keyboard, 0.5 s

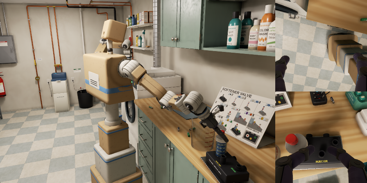R 383 458 858, 63 77 3, 5 -1 -100, 25, tips 0 -21 146, 0 20 147. L -94 366 1958, 0 100 0, 53 0 -84, 126, tips 0 75 146, 0 -74 147. Base. Camera 642, -1 26 97, 100 2 0

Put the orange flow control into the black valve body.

R> d6 r43 w16 e6 l5
